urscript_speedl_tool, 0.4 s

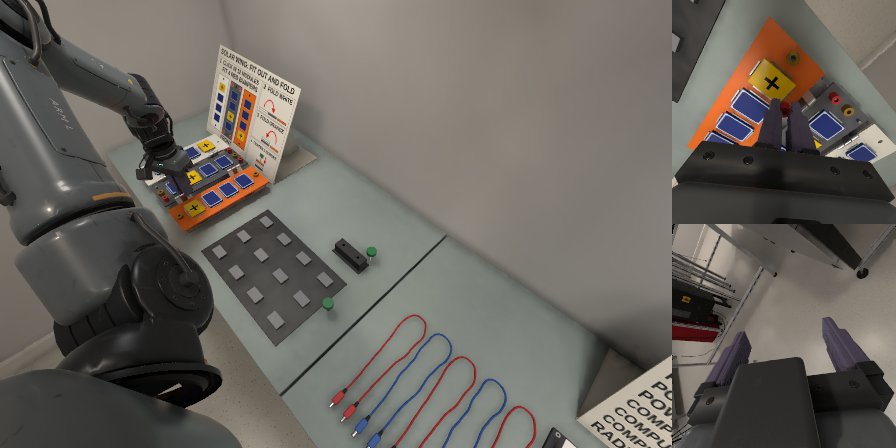R -465 513 -502, -68 59 -44, -13 49 86, 94. L -415 583 583, 0 100 0, -96 0 29, 12. Base. Head 71 52. Camera 1462, 0 78 62, 100 0 0

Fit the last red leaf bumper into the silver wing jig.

speedl(in_tool([0.000, 0.000, 0.000, 0.00, 0.00, 0.00]), a=5) # right
rq_move(0) # right
speedl(in_tool([-0.040, 0.225, 0.005, 0.00, 0.00, -0.84]), a=5) # left
rq_move(255) # left
set_base([0.000, 0.000, 0.000])
set_head([0.00, 0.00])
